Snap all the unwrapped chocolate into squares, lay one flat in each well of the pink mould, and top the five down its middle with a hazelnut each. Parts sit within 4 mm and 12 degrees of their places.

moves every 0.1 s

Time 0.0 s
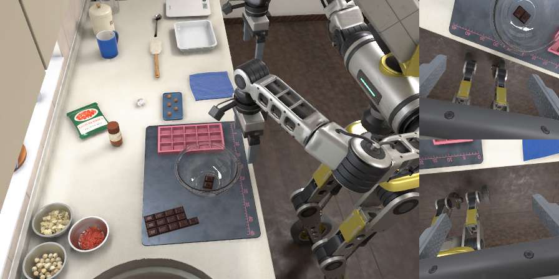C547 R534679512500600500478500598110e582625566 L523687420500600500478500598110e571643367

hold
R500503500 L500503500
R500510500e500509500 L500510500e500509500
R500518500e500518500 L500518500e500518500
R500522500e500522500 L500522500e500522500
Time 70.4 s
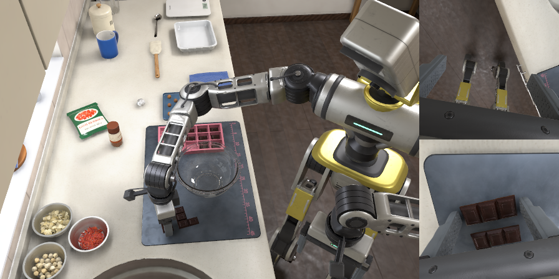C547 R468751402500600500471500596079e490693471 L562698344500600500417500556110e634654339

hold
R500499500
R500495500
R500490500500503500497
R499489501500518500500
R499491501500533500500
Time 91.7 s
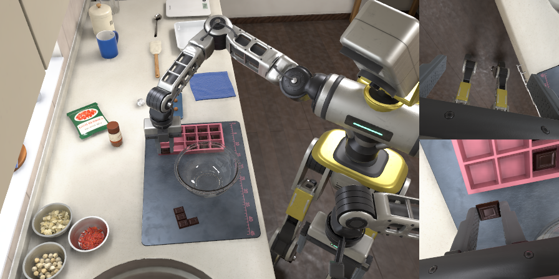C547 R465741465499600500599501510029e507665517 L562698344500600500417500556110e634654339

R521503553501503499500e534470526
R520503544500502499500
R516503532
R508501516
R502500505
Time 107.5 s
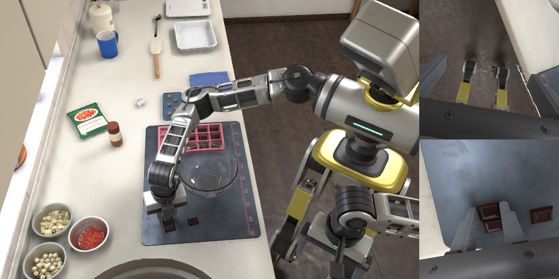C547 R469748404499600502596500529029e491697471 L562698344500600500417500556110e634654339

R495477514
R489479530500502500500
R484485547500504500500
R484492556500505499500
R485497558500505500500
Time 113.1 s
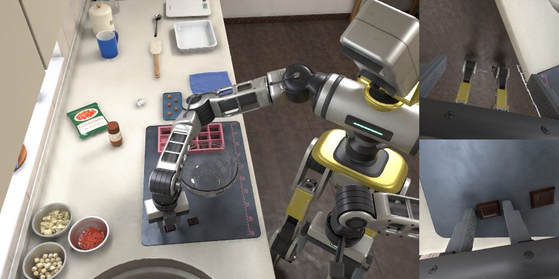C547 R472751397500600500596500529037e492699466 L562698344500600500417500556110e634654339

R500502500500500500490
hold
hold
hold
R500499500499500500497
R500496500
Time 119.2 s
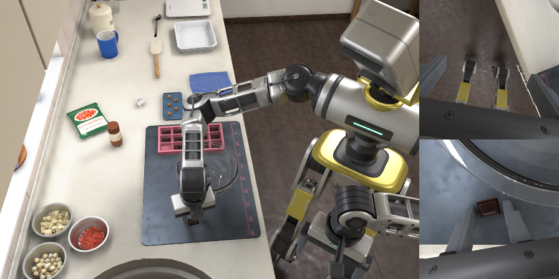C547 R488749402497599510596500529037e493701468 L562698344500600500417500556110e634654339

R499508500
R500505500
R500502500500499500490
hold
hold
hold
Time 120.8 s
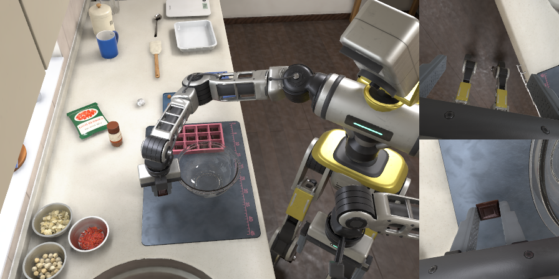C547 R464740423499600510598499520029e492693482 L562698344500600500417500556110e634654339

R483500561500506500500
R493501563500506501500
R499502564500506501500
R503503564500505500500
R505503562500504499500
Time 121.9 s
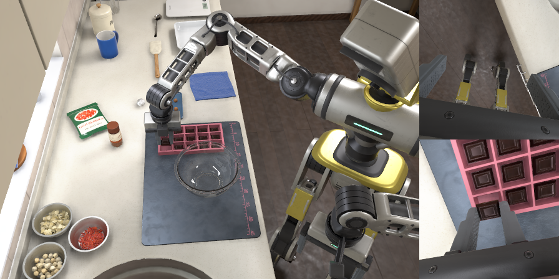C547 R463742472499600510600500507029e509662518 L562698344500600500417500556110e634654339

R500506500
R500512501
R500511500
R500507500
hold
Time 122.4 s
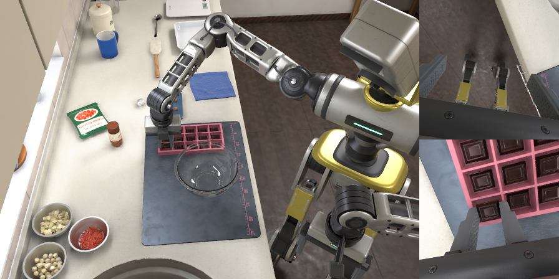C547 R463746472499600510600500507029e508663517 L562698344500600500417500556110e634654339

R500501500500500500508
hold
hold
hold
hold
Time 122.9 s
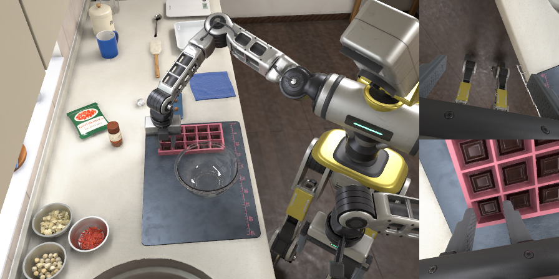C547 R463746472499599510600500507037e508664517 L562698344500600500417500556110e634654339

R500496500
R500493502500500500485
R500491514499500500500
R500492528498500500500
R500495545497500500500
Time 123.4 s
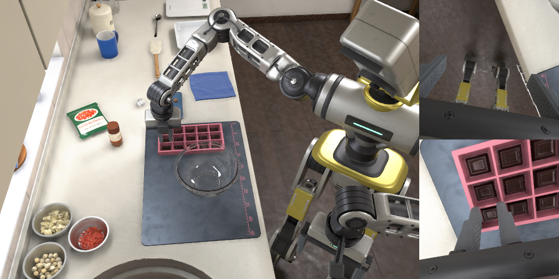C547 R463743479499600509600500507022e512659520 L562698344500600500417500556110e634654339

R500499558496500499500
R500500563495500499500
R500502562495500500500e524495516
R501503552497500500500
R501503537498500500500
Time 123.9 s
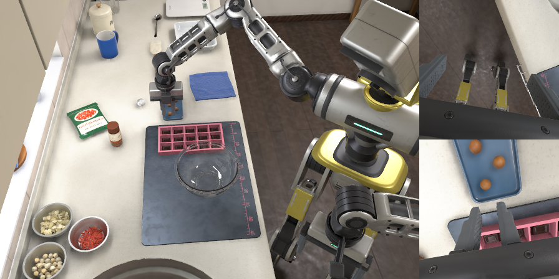C547 R464743510500600500600500507022e524653528 L562698344500600500417500556110e634654339

R500502520
hold
hold
hold
hold
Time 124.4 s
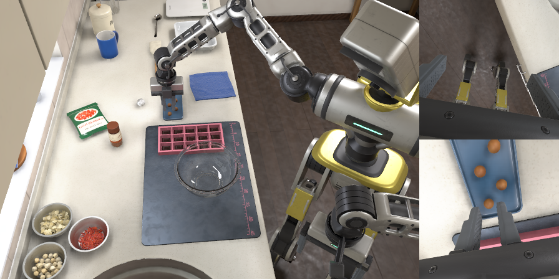C547 R464744515500600500600500507022e525653529 L562698344500600500417500556110e634654339

R500506500
R499512499
R499513499
R500510500
hold
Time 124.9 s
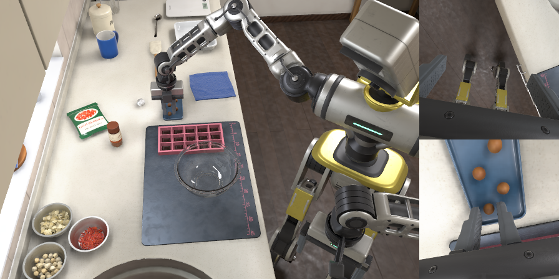C547 R464749515500600500600500507022e523655528 L562698344500600500417500556110e634654339

R500501500500500500490
hold
hold
hold
hold
R500495500
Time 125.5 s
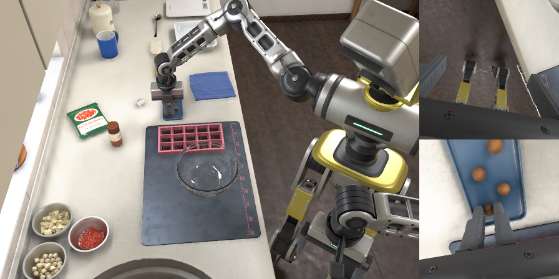C547 R464749515500600500600500507013e523655528 L562698344500600500417500556110e634654339

R501488499
R506482495
R515479489
R530484479
R543492469e522481503
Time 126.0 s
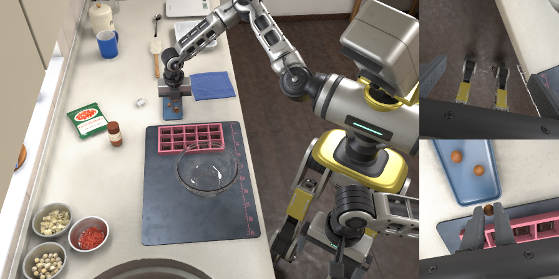C547 R473740508500600500600500507013e530648529 L562698344500600500417500556110e634654339

R549497464e521482502
R550500464e517483499
R550502464e512484496
R548502465e508487495
R540502471
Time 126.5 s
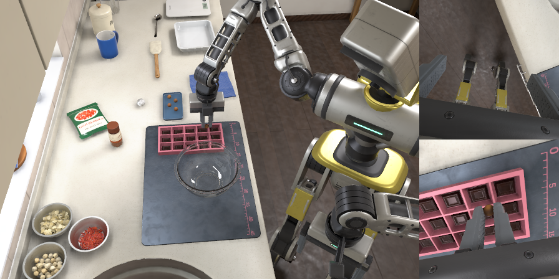C547 R500740489500600500600500507013e538639528 L562698344500600500417500556110e634653339

R529502479
R515501489
hold
hold
R500500500
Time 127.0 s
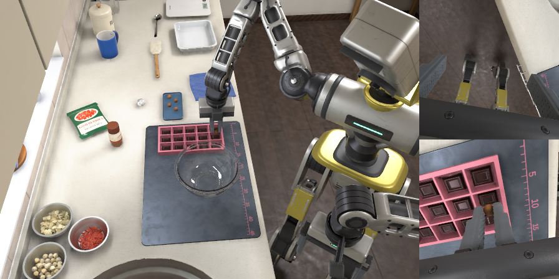C547 R506741485500600500600500507013e538637527 L562698344500600500417500556110e634653339

R500502500
R500507501
R499512502
R499512501
R500509500
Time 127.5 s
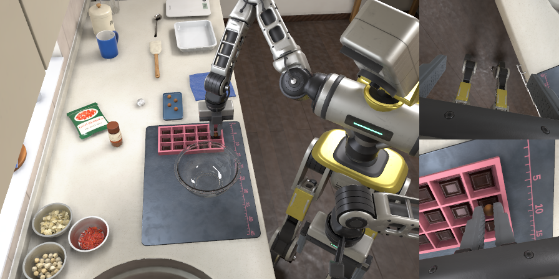C547 R505745485500600500600500507013e535639527 L562698344500600500417500556110e634653339

R500505500
R500503500
hold
R500501500500500500505
hold
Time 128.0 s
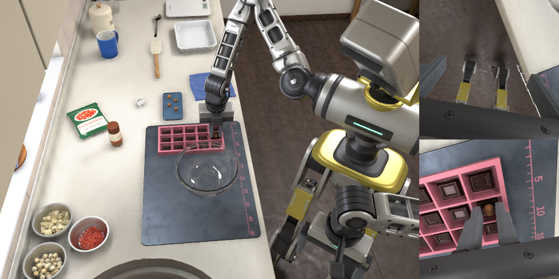C547 R506747485500600500600500507018e534640526 L562698344500600500417500556110e634653339

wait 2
R500499500
R500495500
R499490501500500500503
R493487507
R484486516
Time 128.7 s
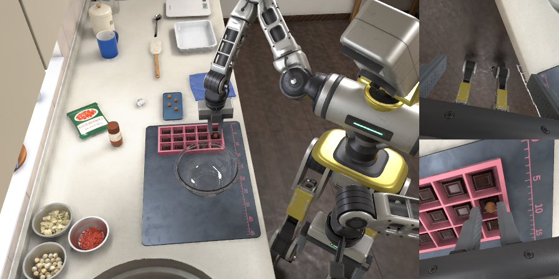C547 R504743486500600500600500507021e537638527 L562698344500600500417500556110e634653339

R472490528e510503506
R463496538e504510508
R458500541e496514507
R458502542e491517505
R458504542e487519504
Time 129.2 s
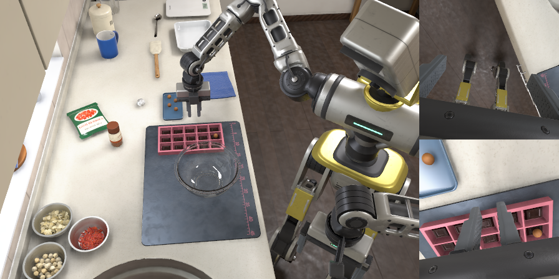C547 R485741506501600499600500507021e538643530 L562698344500600500417500556110e634654339

R460506541e484520503
R467507534
R476507524
R487504512
hold
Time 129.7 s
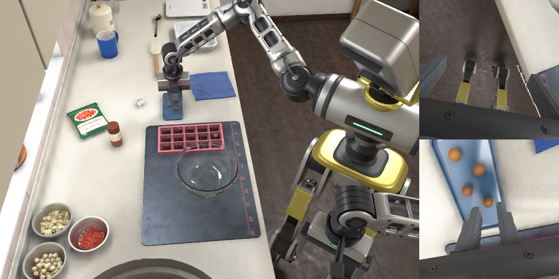C547 R469744521501600499600499507021e530652531 L562698344500600500417500556110e634654339

hold
R500500500
R500501500
R500507500
R500513500
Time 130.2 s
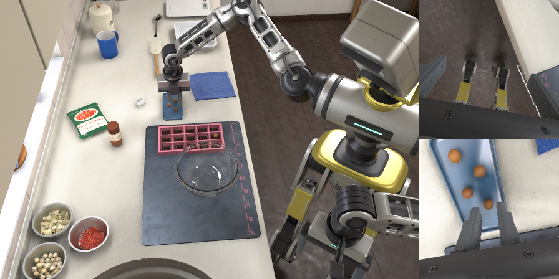C547 R469746521500600500600500507021e530652531 L562698344500600500417500556110e634654339

R499513500
R500509500
R500505500
R500502500500500500491
hold
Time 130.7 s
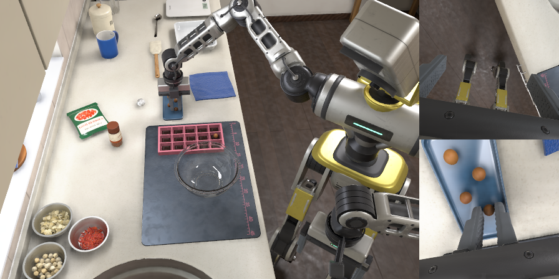C547 R469749521500600500600500507014e528654530 L562698344500600500417500556110e634654339

hold
hold
R500499501
R500494501
R500488499
R503481496
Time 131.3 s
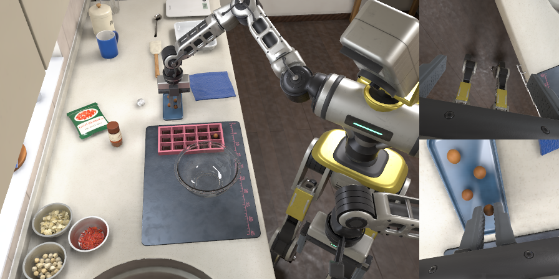C547 R469747522500600500600500507014e529653530 L562698344500600500417500556110e634654339

R507477491
R516480477
R526487462e514484499
R531494454e510485497
R532499453e504487495
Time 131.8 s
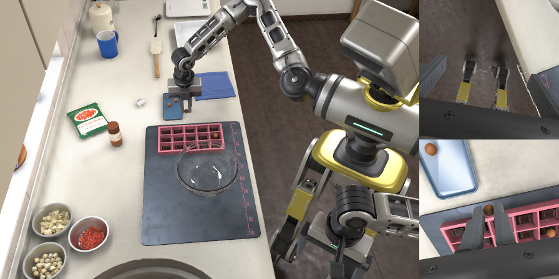C547 R481738504500600500600500507014e536644530 L562698344500600500417500556110e634654339

R532503453e499490494
R530506456e494493493
R525507464e491497494
R518506474
R509504486
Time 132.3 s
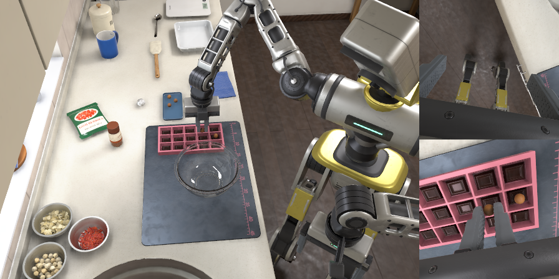C547 R495741484500600500600500507014e533641526 L562698344500600500417500556110e634653339

R503501495
hold
hold
R500507500
R500513500
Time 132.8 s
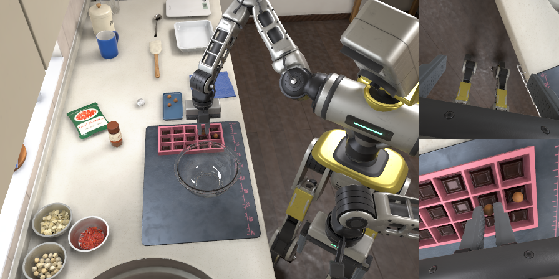C547 R495742484500600500600500507014e531641526 L562698344500600500417500556110e634654339

R500513500
R500509500
R500505500
R500503500
hold
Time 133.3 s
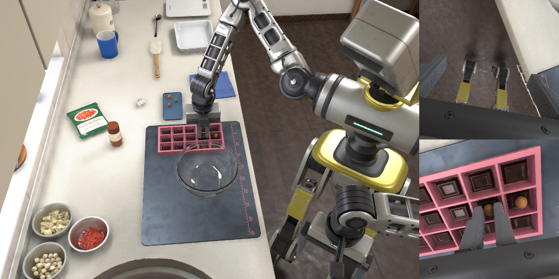C547 R495747484500600500600500507014e528643525 L562698344500600500417500556110e634654339

R500500500500500500504
hold
hold
R500496500
R499490501500500500504
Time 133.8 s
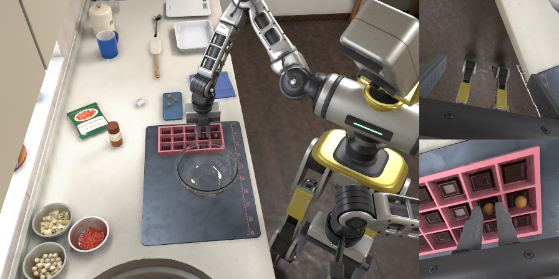C547 R495746484500600500600500507018e529643525 L562698344500600500417500556110e634654339

R493486508
R486486519
R475491533
R467496545
R463499549e501514508
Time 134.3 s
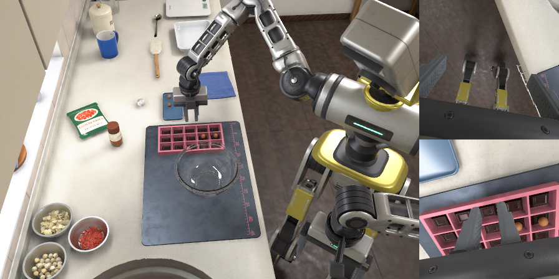C547 R482740500500600500600500507022e534642528 L562698344500600500417500556110e634654339

R463502550e495518507
R463504549e490519504
R465506547e486520502
R471508539
R478507529
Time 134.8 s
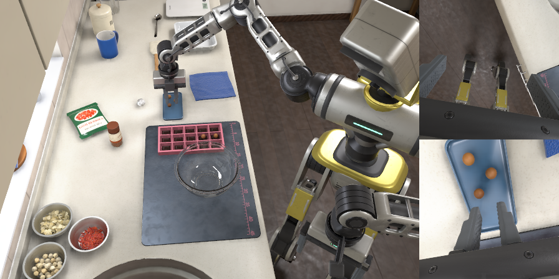C547 R464743525501600499600499507022e528653530 L562698344500600500417500556110e634653339

R488504515
hold
R500500501
hold
R500501500
R500507500
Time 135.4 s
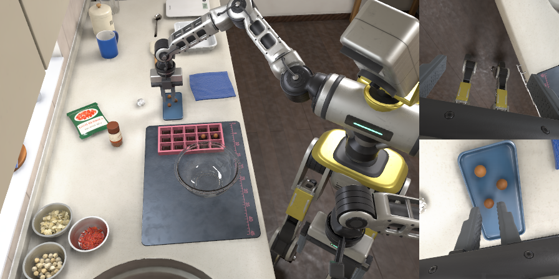C547 R463744527500600500600500507022e526655530 L562698344500600500417500556110e634654339

R500513500
R499512500
R500509499
R500505500
R500502500500500500490
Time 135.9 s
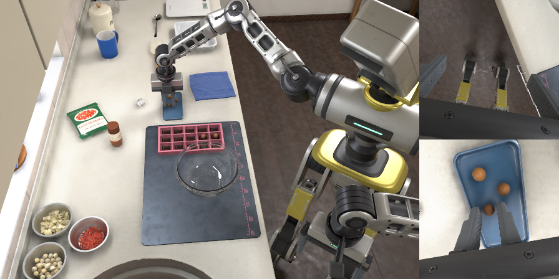C547 R462749527500600500600500507022e524657529 L562698344500600500417500556110e634654339

hold
R500499500
R500494500
R501488499
R503481495
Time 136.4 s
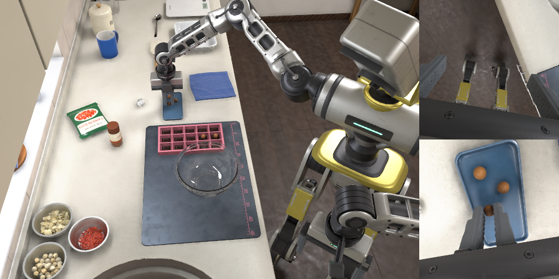C547 R463747527500600500600500507014e525656529 L562698344500600500417500556110e634654339

R506476488
R514480472
R522488455e512483499
R525495447e508486498
R526500447500500500500e502488495
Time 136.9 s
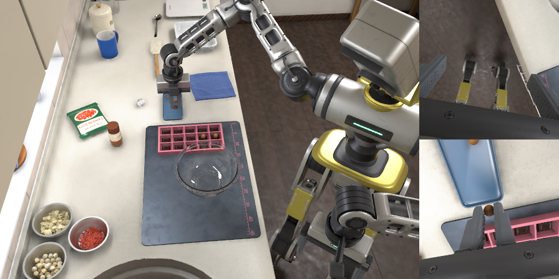C547 R471738509500600500600500507014e531647529 L562698344500600500417500556110e634654339

R527503447e496491493
R526505448e492495493
R521506457
R515507469
R507504484
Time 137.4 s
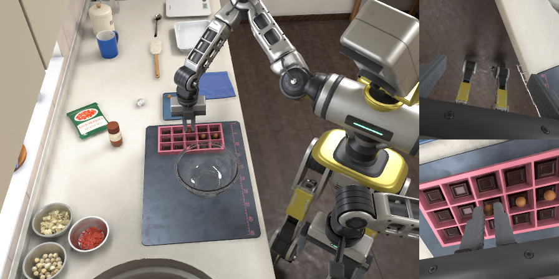C547 R484741484500600501600500507014e527645525 L562698344500600500417500556110e634654339

R502501495
hold
hold
R500507501
R500513501
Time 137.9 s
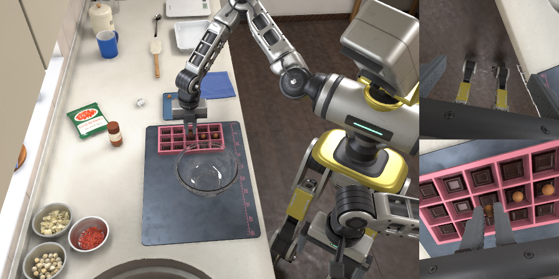C547 R484742483500600500600500507014e526645525 L562698344500600500417500556110e634654339

R500512500
R500509500
R500506501
R499503500
hold
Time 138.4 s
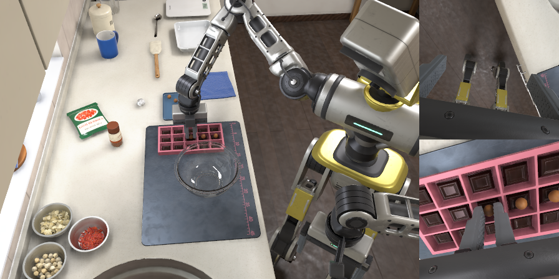C547 R484747483500600500600500507014e523647524 L562698344500600500417500556110e634654339

R500500500500499500504
hold
hold
R500495500
R499490501500501500504
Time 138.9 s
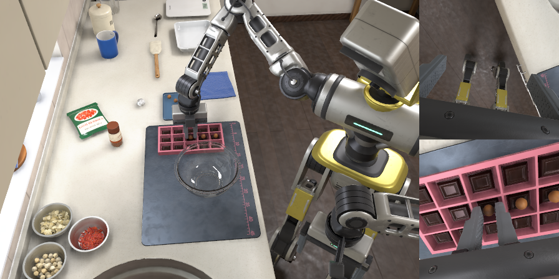C547 R484746483500600500600500508018e524646524 L562698344500600500417500556110e634654339

R497487510
R493486522500500500500
R488490538
R484496551
R482500558e513507511
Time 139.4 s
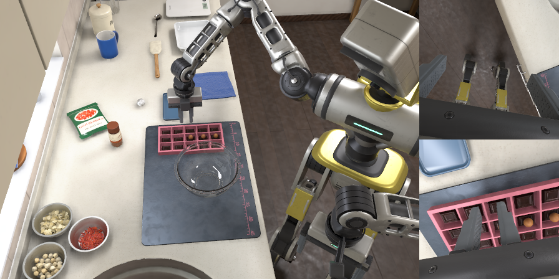C547 R479740499500600500600500508022e531644528 L562698344500600500417500556110e634654339

R482501559e508512510
R482504558e503514508
R482506555
R485507545
R490507533
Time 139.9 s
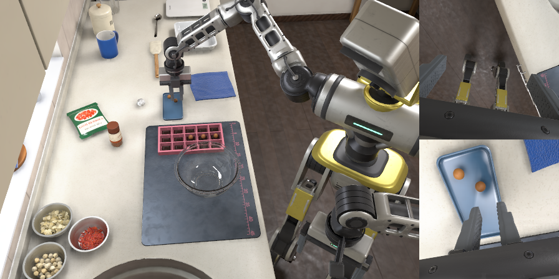C547 R470743529500600499600500507022e532652532 L562698344500600500417500556110e634654339

R494504517
R498501505
hold
hold
R500507500
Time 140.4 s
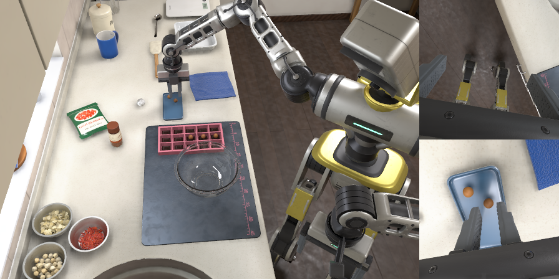C547 R468744534500600500600500508022e531654532 L562698344500600500417500556110e634654339

R499513500
R499513499
R500509499
R500505500
R500502500500500500490
